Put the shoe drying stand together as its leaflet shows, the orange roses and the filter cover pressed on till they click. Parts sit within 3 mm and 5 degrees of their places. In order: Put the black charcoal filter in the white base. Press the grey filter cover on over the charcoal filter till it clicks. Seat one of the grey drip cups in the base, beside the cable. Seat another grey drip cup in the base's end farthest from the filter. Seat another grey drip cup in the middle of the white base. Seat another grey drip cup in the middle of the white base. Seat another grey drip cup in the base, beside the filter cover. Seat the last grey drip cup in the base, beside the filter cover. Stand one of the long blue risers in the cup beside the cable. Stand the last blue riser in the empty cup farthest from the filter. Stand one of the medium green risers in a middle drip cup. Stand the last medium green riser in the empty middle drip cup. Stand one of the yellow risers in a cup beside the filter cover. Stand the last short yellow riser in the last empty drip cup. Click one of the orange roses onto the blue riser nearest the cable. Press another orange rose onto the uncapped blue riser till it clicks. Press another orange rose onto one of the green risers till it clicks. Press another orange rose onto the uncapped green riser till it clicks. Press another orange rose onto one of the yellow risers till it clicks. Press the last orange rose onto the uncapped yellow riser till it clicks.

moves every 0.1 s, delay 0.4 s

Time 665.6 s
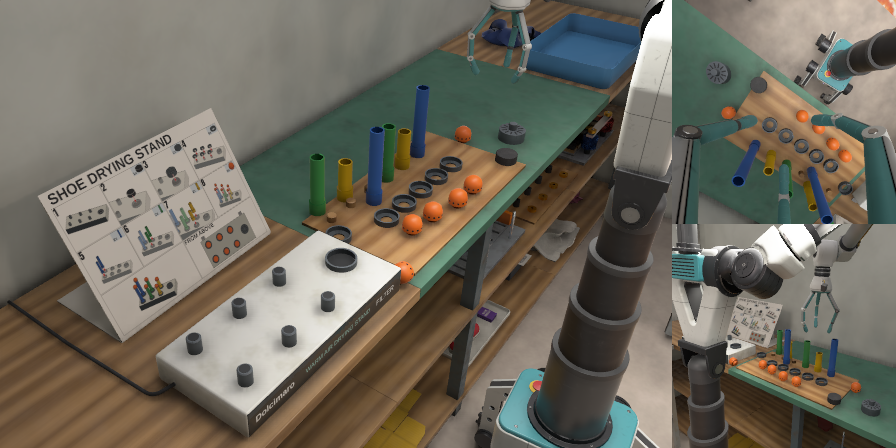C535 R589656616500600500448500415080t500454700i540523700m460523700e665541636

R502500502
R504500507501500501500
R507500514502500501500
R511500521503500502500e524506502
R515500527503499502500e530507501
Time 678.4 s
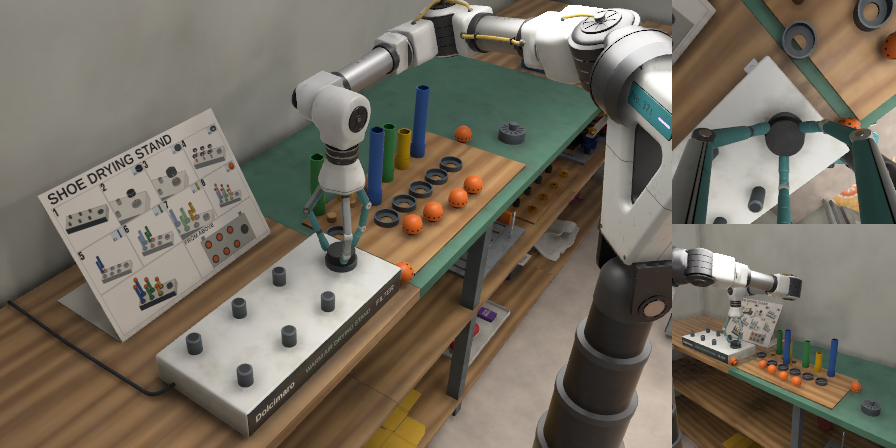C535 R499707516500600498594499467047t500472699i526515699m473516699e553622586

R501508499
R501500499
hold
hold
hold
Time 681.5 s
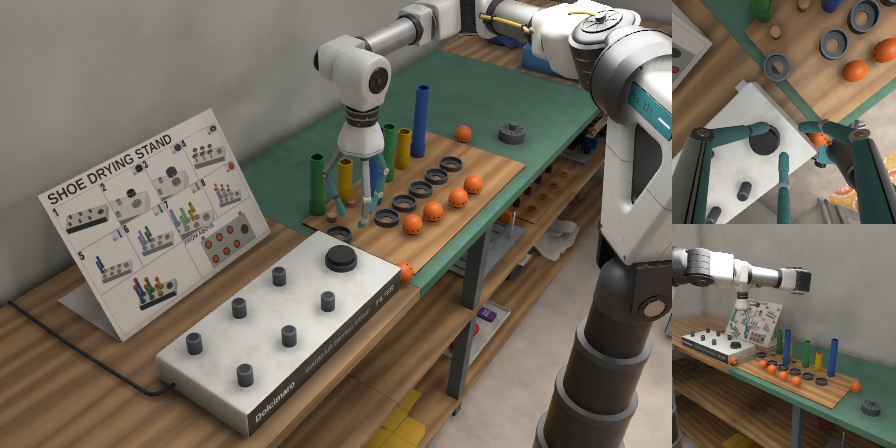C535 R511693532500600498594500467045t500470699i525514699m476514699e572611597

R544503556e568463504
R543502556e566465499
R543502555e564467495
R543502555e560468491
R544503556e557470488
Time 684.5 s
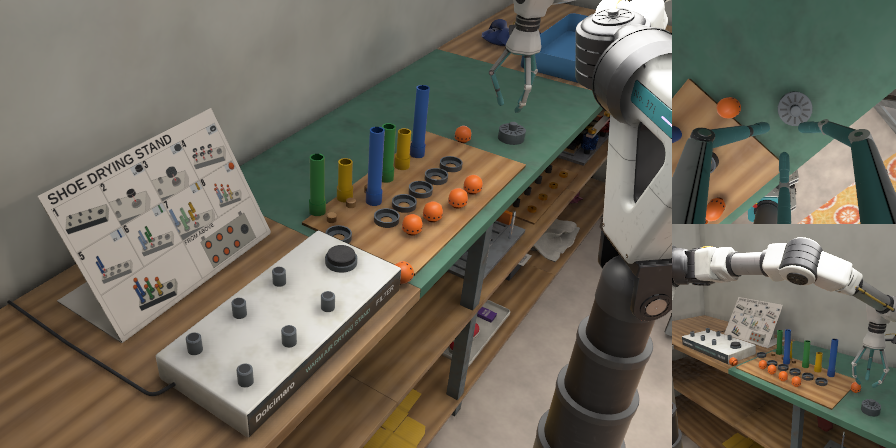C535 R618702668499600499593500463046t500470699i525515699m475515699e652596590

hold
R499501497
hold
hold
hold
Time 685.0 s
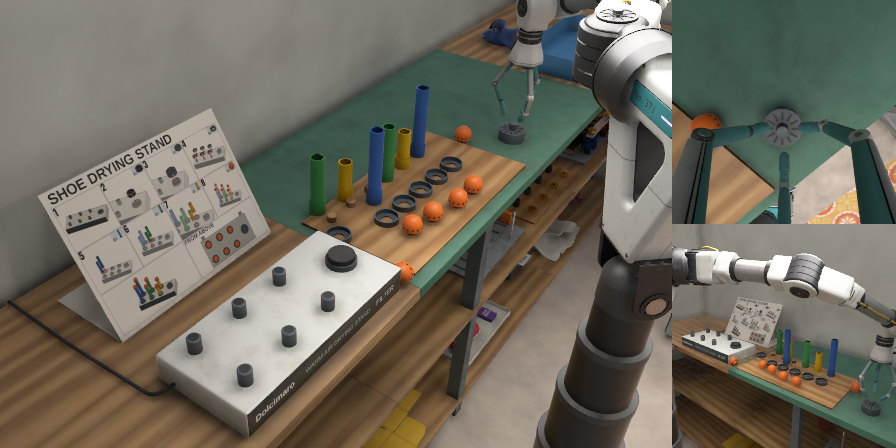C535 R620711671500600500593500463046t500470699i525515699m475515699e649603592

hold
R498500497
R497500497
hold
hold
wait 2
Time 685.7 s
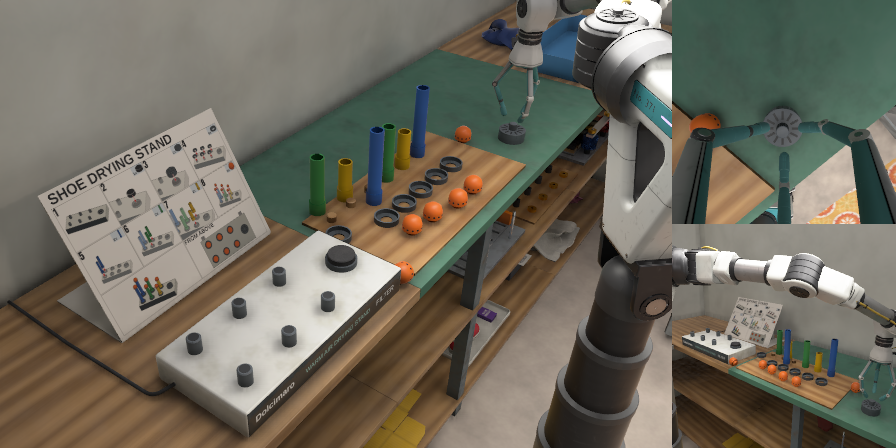C535 R620711671500600500593500463046t500470699i525515699m475515699e649602592

R499509498t500504500i497498500m504497500
R499518497
R499523498t500504500i497498500m504497500
R499522498500500500500t500504500i497498500m504498500
R500514498t500504500i497498500m504498500
Rt500504500i497498500m504498500
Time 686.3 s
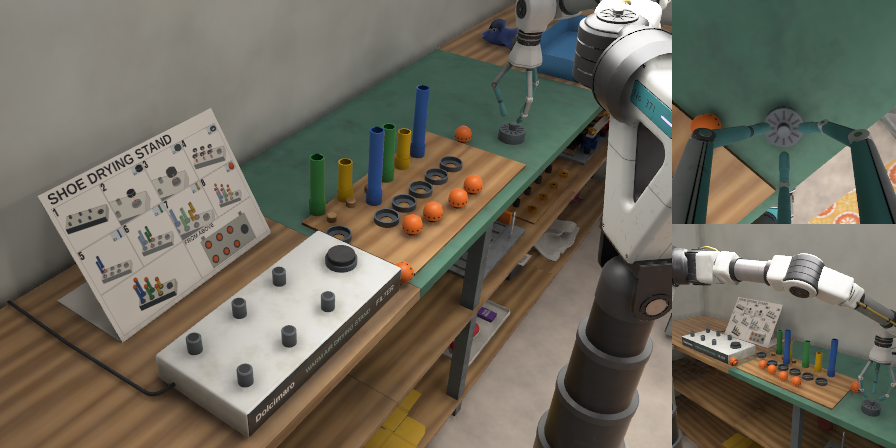C535 R620713671500600500593500463040t500474699i523514699m478513699e648604592

R500502498t500504500i497498500m504498500
Rt500504500i497498500m504498500
Rt500504500i497498500m504498500
Rt500504500i497498500m504498500
Rt500504500i497498500m504497500
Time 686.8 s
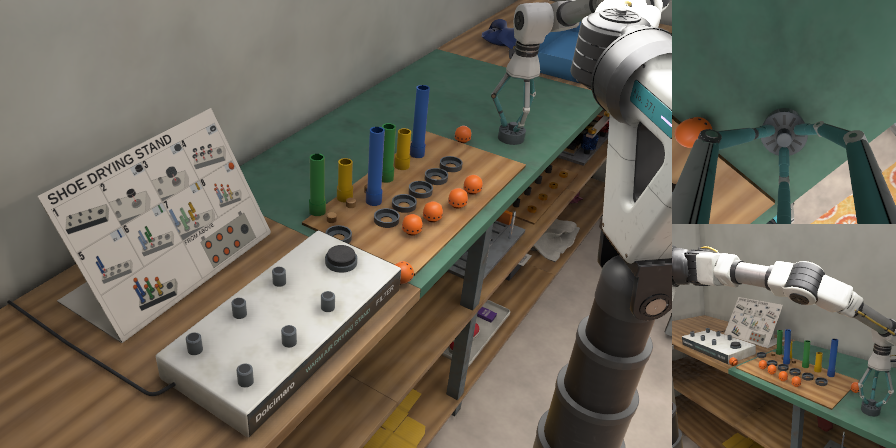C535 R620719671500600500593500463028t500480699i519511699m483510699e647607593

Rt500504500i497498500m500499500
Rt500499500i496498500m499500500
Rt500506498i493496498m509494497
Rt500512495i486492494m517490493
Rt500514495i485491493m519489492
Rm517490493
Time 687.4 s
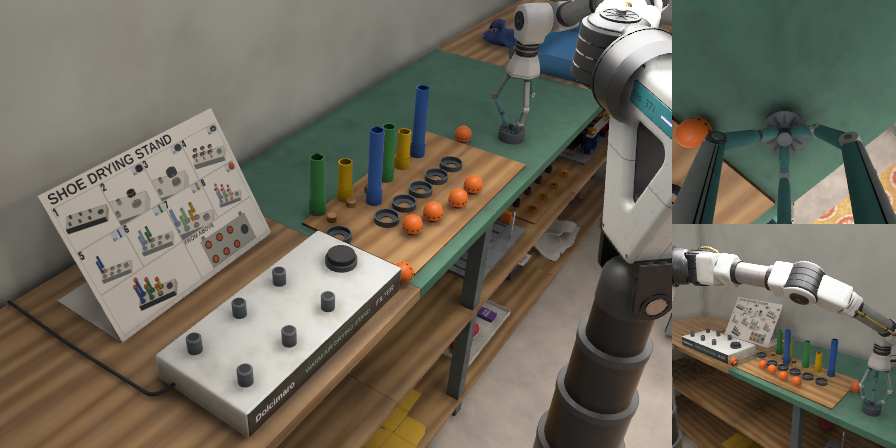C535 R620719671500600500593500463019t500484700i514509699m486508700e647608593

hold
hold
R499486498m516489493
R498473496
R492461487
R484460475e511470494
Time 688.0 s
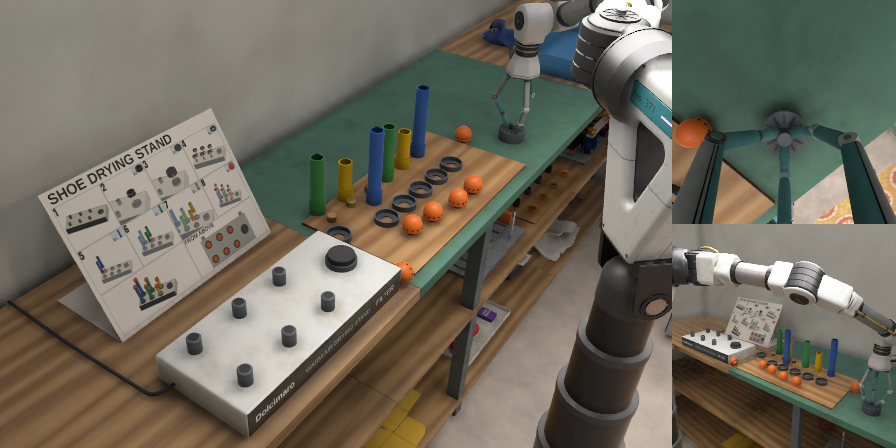C535 R620719671500600500593500463016t500486699i513508699m489508699e647608593

R472466460e513469492
R464474450e511472492
R458480443499500500500
R457483440t500513496i484490494m518488493
R456484440
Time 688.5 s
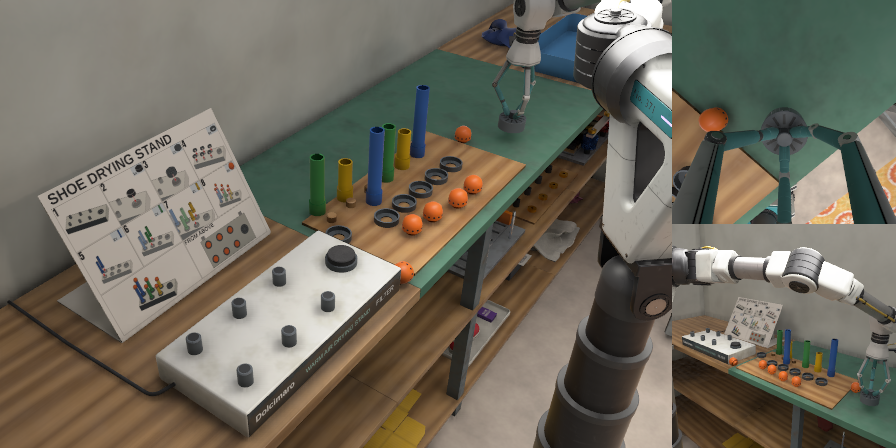C535 R615706665500600500593500463016t500486699i513508699m488507699e652596590

R456485439t500512496i485491494m516489493
R456486440e493482500
R456487439e490486502
R456488440
R456489439499501500500
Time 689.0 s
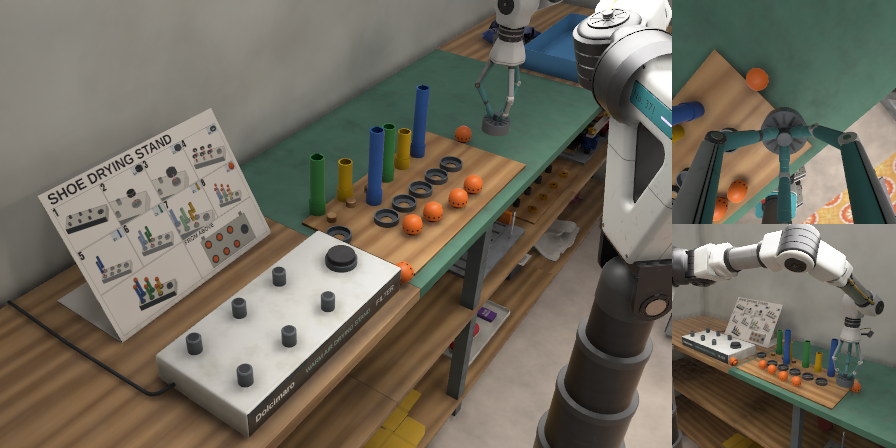C535 R598698642500600500593500463016t500486699i513508699m489507699e655583586

R456490439
R456490439e477495510
R456490440
R456491439
R456492439499500500500
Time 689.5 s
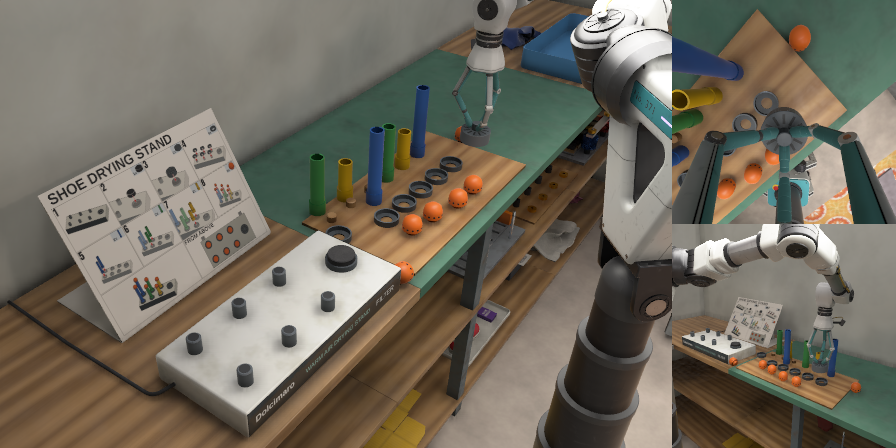C535 R579693619500600500593500463016t500486699i513508699m489507699e650575587

R456492439
R456492439e462512517
R456493439499500500500m516488493
R456494439
R456494439499501500500
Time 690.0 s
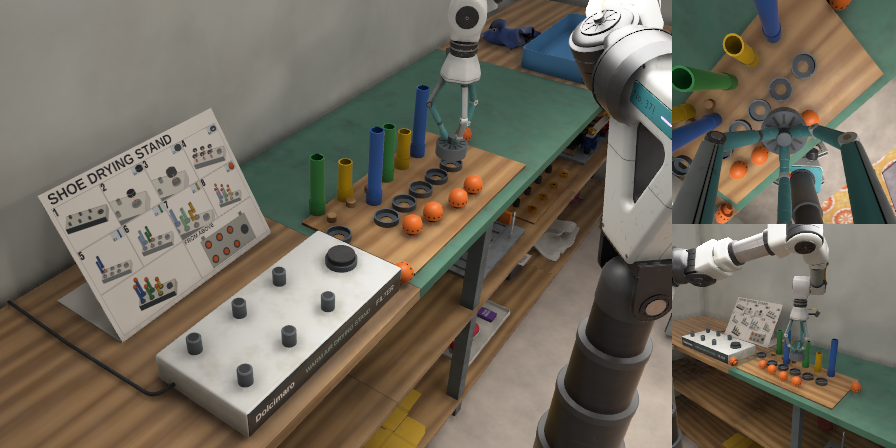C535 R561689595500600500593500463016t500486699i513508699m489507699e639573592

R456495439
R456495439
R456496439
R457496439
R456497438
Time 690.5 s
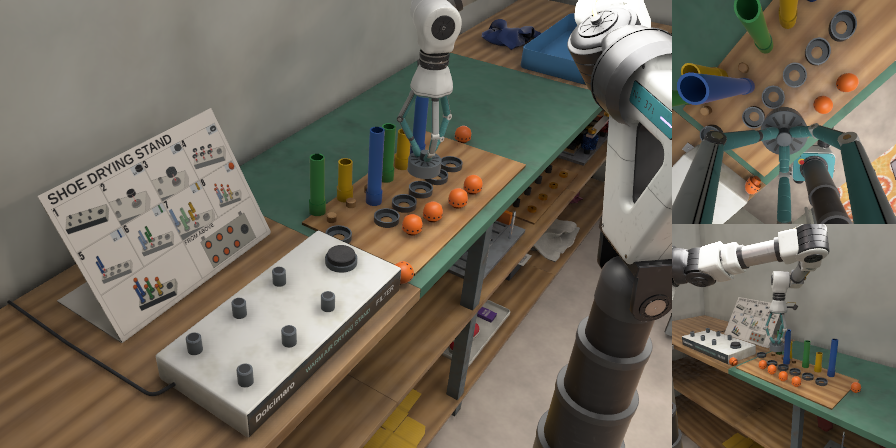C535 R542687571500600499592499462016t500485699i513508699m489507699e619581599

R457498439
R456499439
R457499439
R457500439e429542473
R458502440e433535469
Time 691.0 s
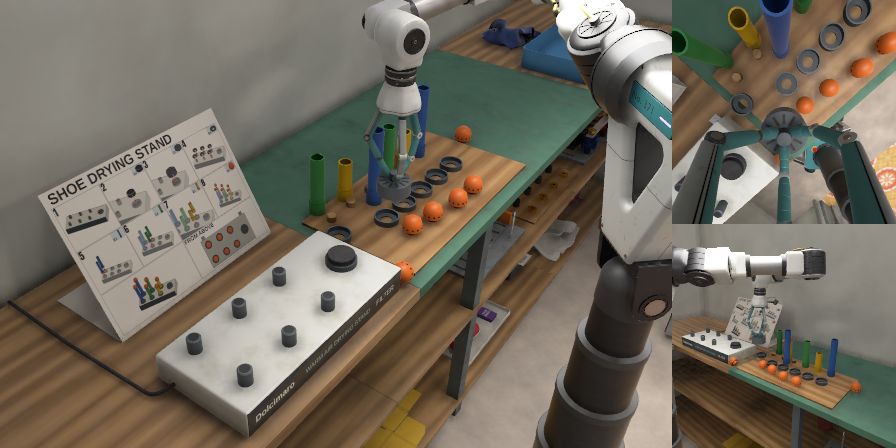C535 R523685546500600498592499462016t500485699i513508699m489507699e591600602

R463512446500501501500
R469523454
R480531469
R490532483
R497524494
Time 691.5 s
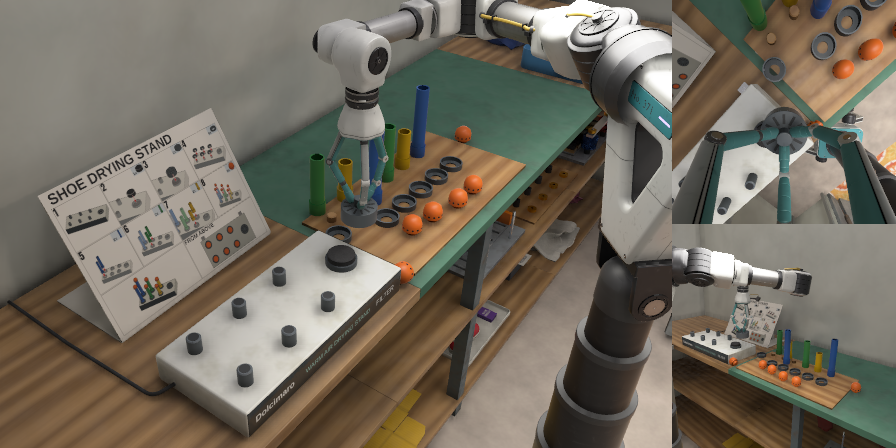C535 R505686523501600498592499462016t500485699i513508699m489507699e561617592

hold
hold
Rm516487492
hold
hold
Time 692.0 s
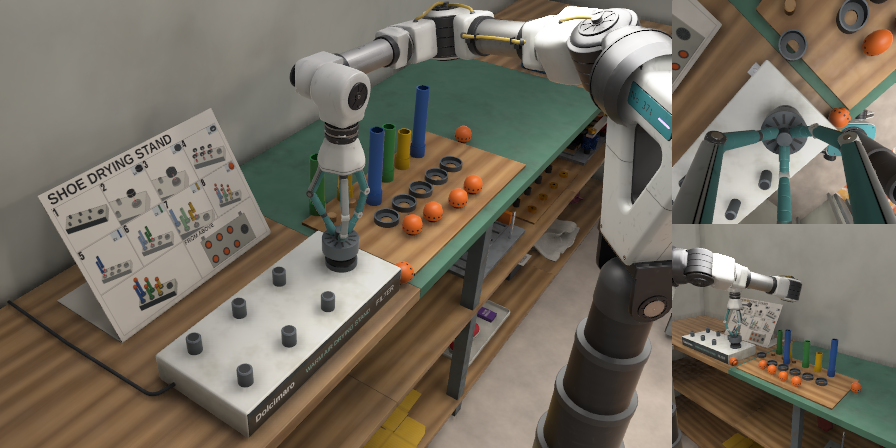C535 R499696515500600498592499461016t500485699i513508699m489507699e554624586

hold
hold
R503500500
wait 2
R502500499
hold
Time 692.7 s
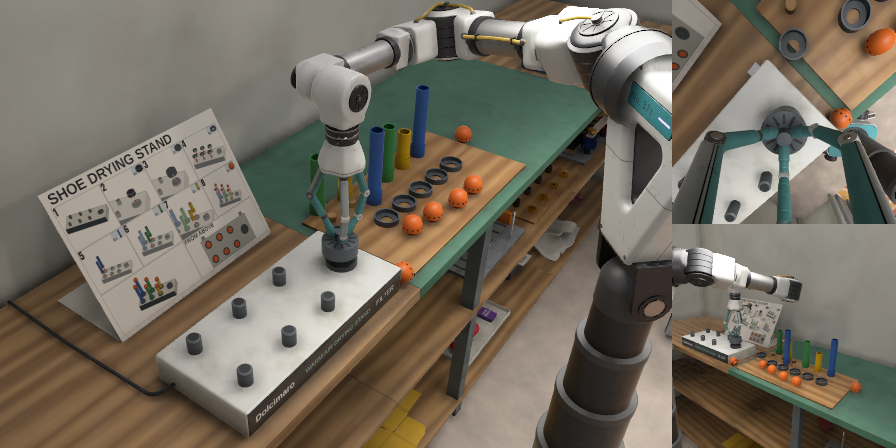C535 R499697515500600498592499461016t500485699i513508699m488507699e554624586

hold
Rt500516495i480488492m521485490
R502502500t500523491i472483486m529480484
R502503500499500500500
R502505500m529480484
R502506500
R501508499
R501508499
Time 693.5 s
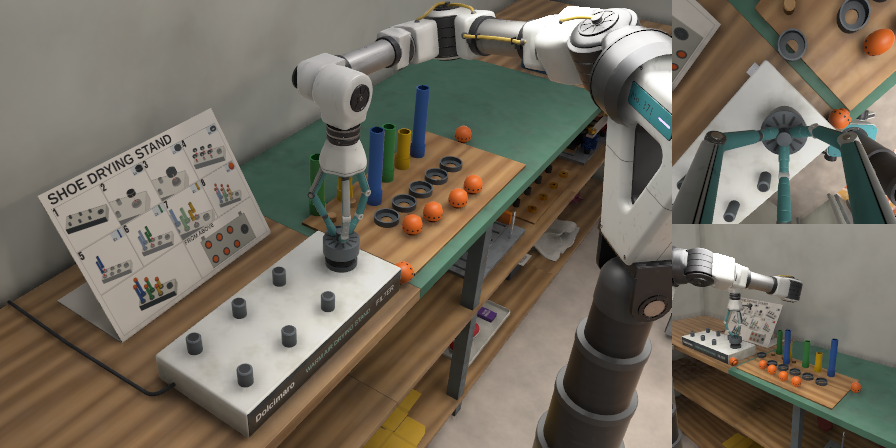C535 R500697515500600498592499461015t500486699i513507698m489506699e555624586

R501508499
R501508499
R501508499
R501508499
R501507499
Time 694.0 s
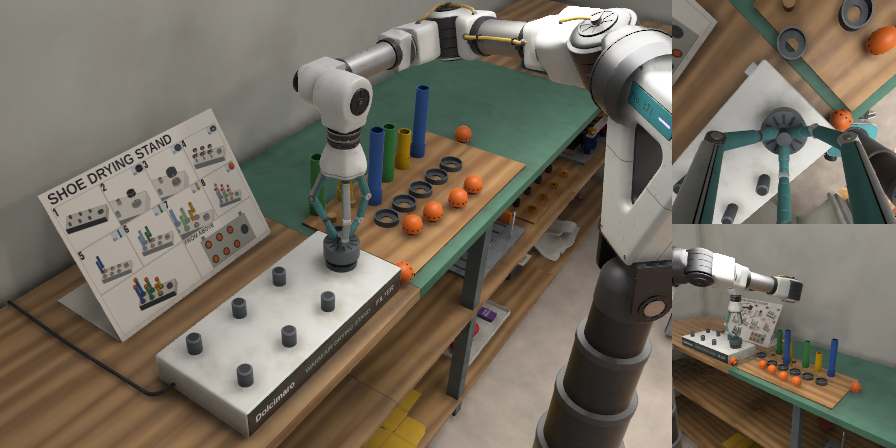C535 R500699516500600497592499461015t500486698i513507698m489506699e555624587

R501507499
R501508499
R501508499
R501508499
R502508499t499524491i471482486m530479484
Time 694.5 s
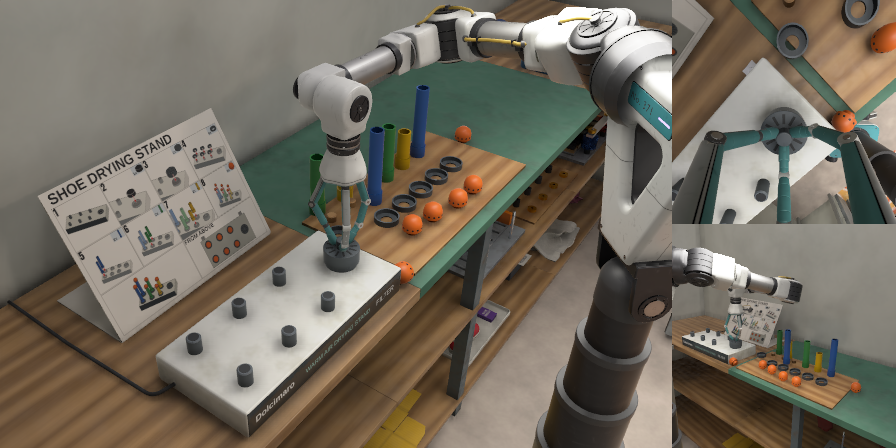C535 R500702516500600497592499461015t500486698i513507698m489506699e555625586

R502510499t499527489i467480482m534477480
R502512499t499531487i463478479m538475477
R501513500t499533486i461476478m540473475
R501515500t500533485i460477478m541476476
R500501499
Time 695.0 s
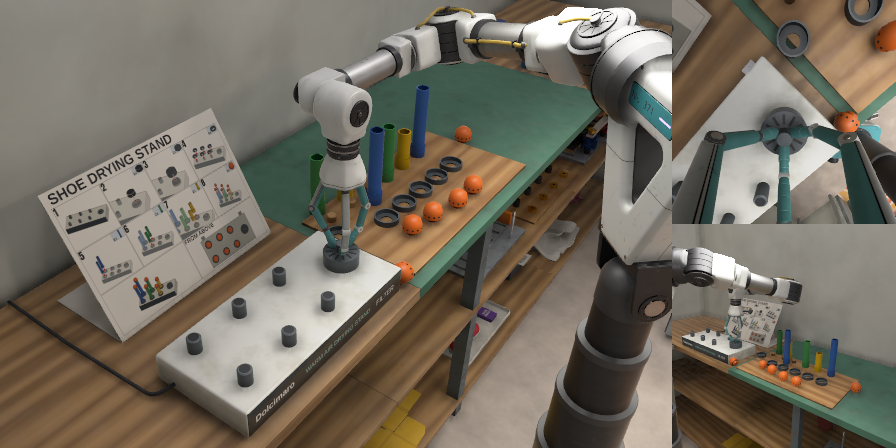C535 R500704516500600497592499461015t500486698i513507698m489506699e555626586

R501500499
hold
hold
hold
hold
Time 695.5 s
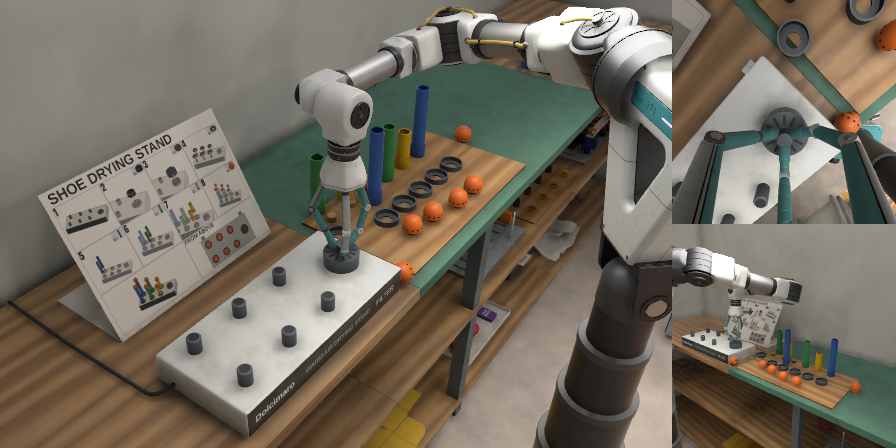C535 R500704516500600497592499461014t500487698i512508698m489507698e555626586

R502502499t500522491i473484487m528483486
Rt500505499i493496498m507496498
Rt500499500i501500500m499500500
Rt500499500i501501500m499501500
Rt500499500i501501500m499501500
Rt500498500i501501500m499501500
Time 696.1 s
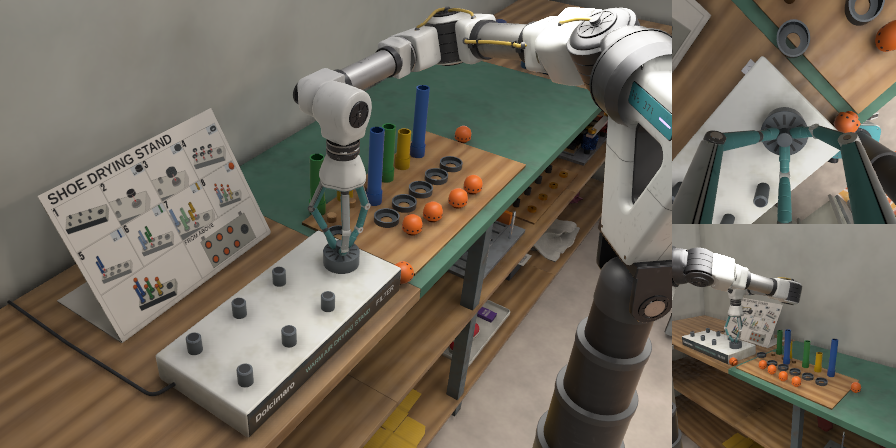C535 R500704516500600497592499461016t500486698i513508698m488508699e555626586

Rt500493500i505503500m493504500
Rt500491501i507503501m491504500
Rt500495501i508504501
Ri507503501m497501500
Rt500498501i505502502
Rt500501500i498499500m503498499
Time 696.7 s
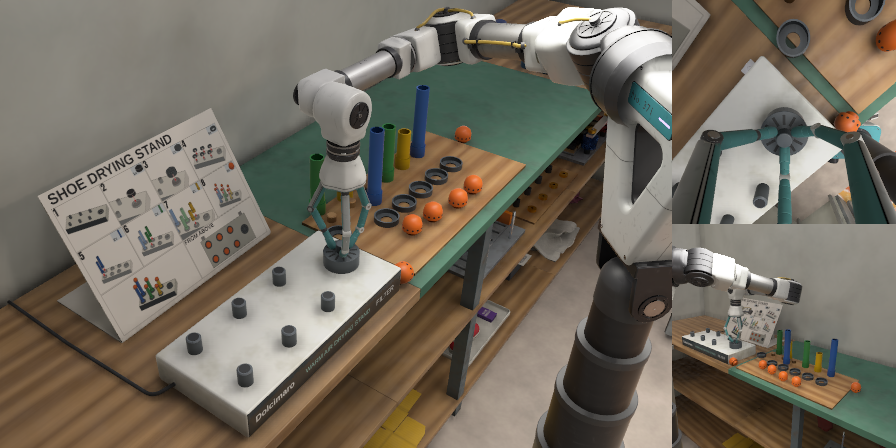C535 R500705515500600497592499461027t500479698i517510698m483511699e555626586

Rt500505499i492495499m508495498
Rt500510497i487492496m512493496
Rt500498501i502501501m497501501
Ri507504502
R501499499t500494502i507504503m493504503
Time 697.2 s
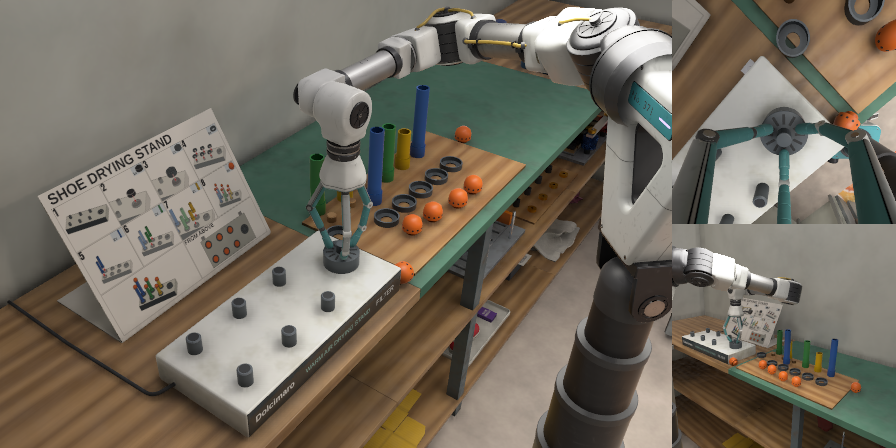C535 R500705516500600497592499461032t500478699i520511699m481511698e555626586

R501491500t500491501i509505501m494504501
R501478500t500485500i515509501m491506500
R501463501500499500500t500484500i517510500m487508500
R501453504500498500500t500485500i514508500m485508500
R501462513501494500500t500489500i509505500m488507500
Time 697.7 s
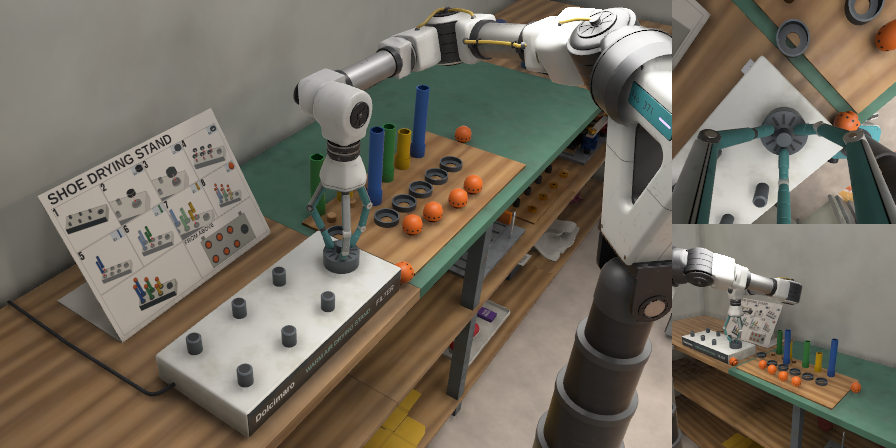C535 R500704516500600497592499461037t500475700i521512700m478512700e555626586

R500479525501489500500
R500503538501483500500
R499523549501479500500
R499536555501476500500
R498542558502476500500
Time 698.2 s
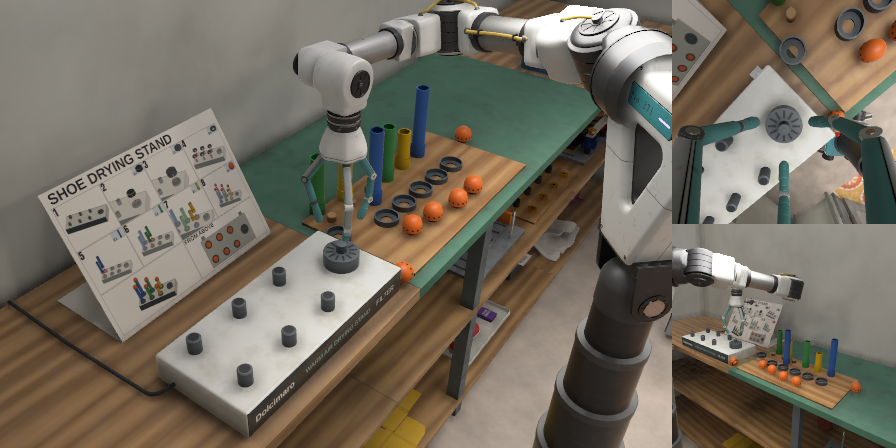C535 R500690519500600498594499466081t500453700i541524700m460523699e557621589

R498544557502476501500
R498545554502477501500
R500543543501481501500
R500539528501487501500
R501528514
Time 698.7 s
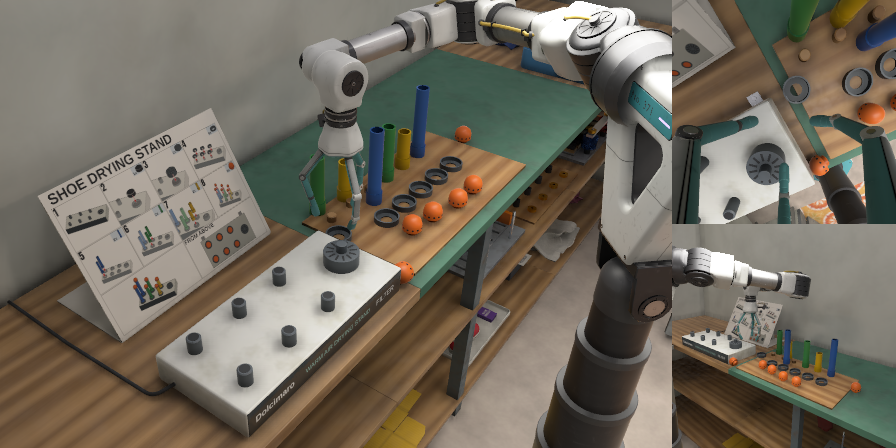C535 R499702541501600499600499497082t500452700i541524700m459524699e568617595

hold
hold
hold
hold
R500509498t500504500i497498500m503498500
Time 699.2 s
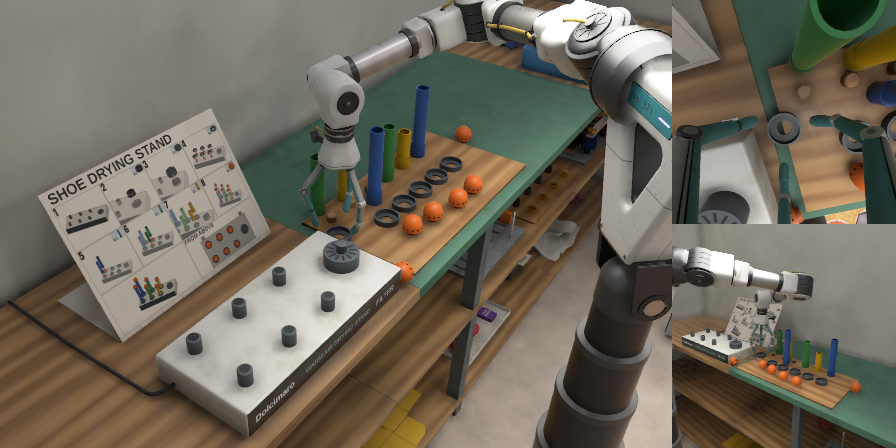C535 R499717553500600500599500515082t500452700i541524700m459524699e572618596

R500517498499500500500t500505500i496498500m504497500
R501522498t500505500i496498500m504497500
R501520498t500505500i495497500m504498500
R501514498500500500500t500505500i495497500m504498500
Rt500505500i495497500m504498500
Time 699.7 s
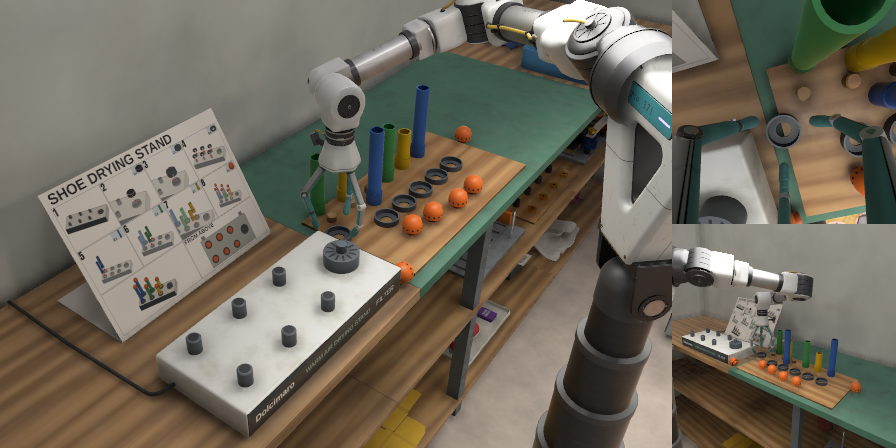C535 R499719553500600500599500515077t500456700i539523700m461522699e572619596

Rt500505500i495497500m504498500
Rt500505500i495497500m504498500
Rt500505500i495497500m504498500
Rt500505500i495497500m504497500
Rt500501500i499499500m500499500
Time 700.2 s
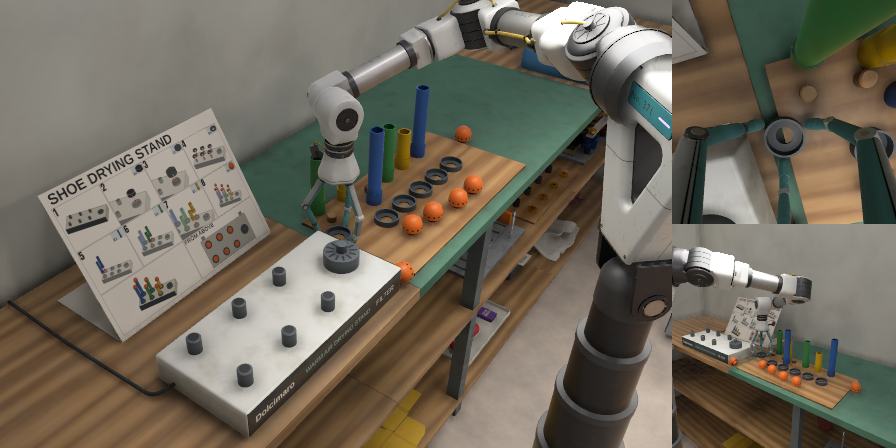C535 R499724553501600500599500515062t500463700i532519700m467519699e571621595

Rt500504499i494496498m505497499
Rt500509498i488493497m511494498
Rt500512497i485491496m516492496
hold
Rm514491496
Ri485492496
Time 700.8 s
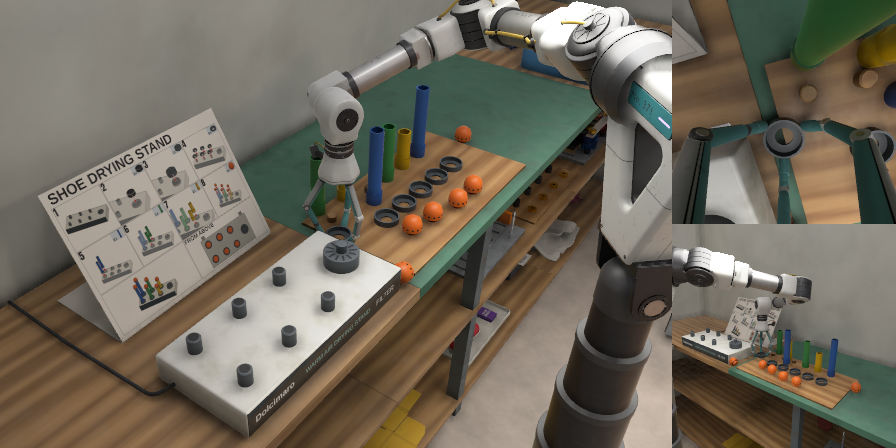C535 R499724553500600500599500515053t500468699i528516700m470517700e571621595

hold
hold
R501487499
R501472498
R497455493500503500500
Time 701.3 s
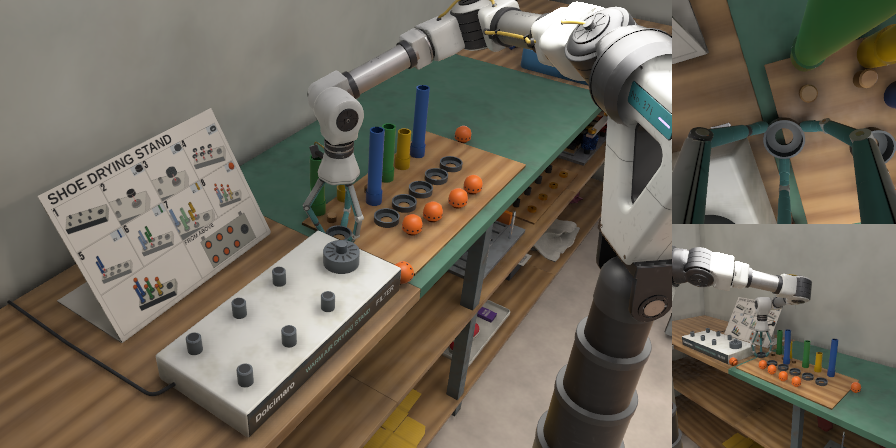C535 R499724553500600500599500515052t500469699i528516700m471517699e571621595

R492448484500506500500
R484450470500511500500e482497493
R475456458500515500500
R470463449500518499500
R467468445500520499500
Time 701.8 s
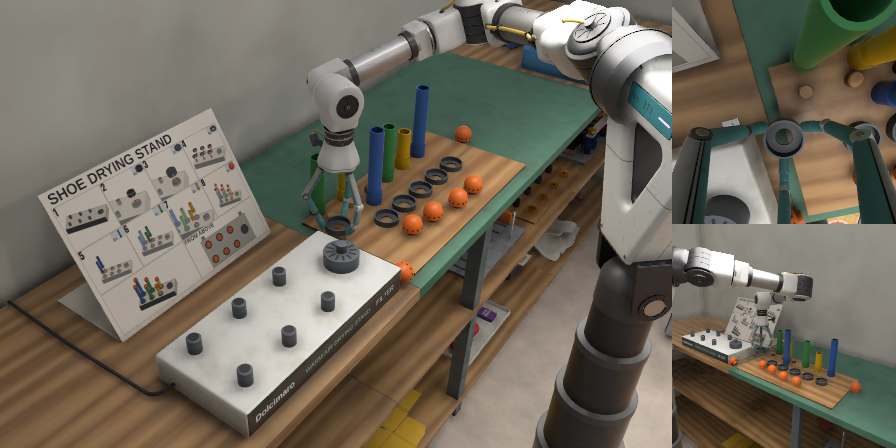C535 R498713551500600500599500513052t500469699i527516700m471517699e571618596

R466473442500521499500
R466476441500521500500
R465479440501521500500
R465481440501521501500
R465484439501521501500
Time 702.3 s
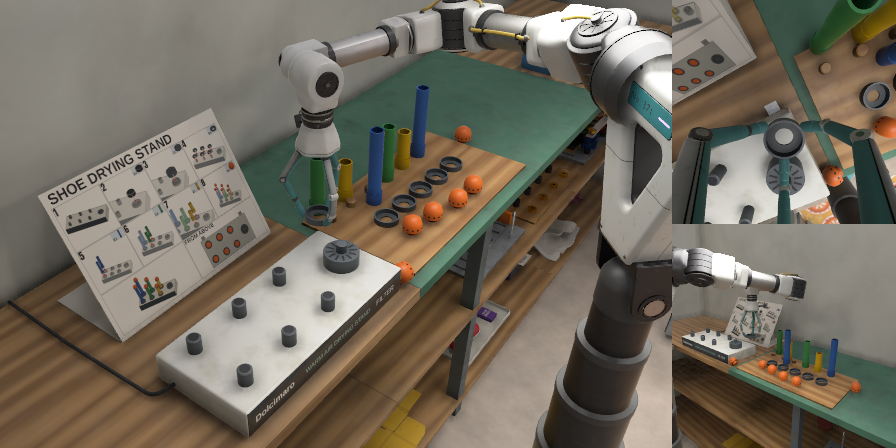C535 R485697532501600499599499488052t500469699i527516700m470517699e555622587

R465487439500521501500
R464489438500521500500
R464491438500521500500
R464493438500521500500
R464496438500521501500
